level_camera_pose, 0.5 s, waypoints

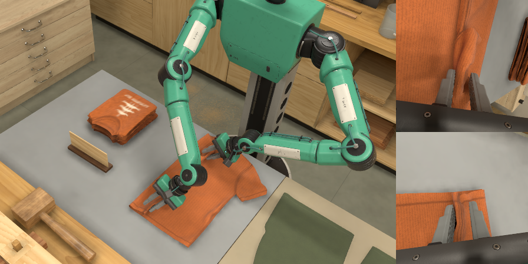R -69 1268 868, -68 72 -10, -67 -57 47, 22. L 136 1266 1116, -66 70 28, -57 -71 42, 22. Base. Camera 1304, 6 72 70, 100 -8 0
R483817467432572490433443547022 L534817529434570528443429542022 B500500500

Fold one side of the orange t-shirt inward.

R489806470443581487426456551037 L544806525446581520433443548037
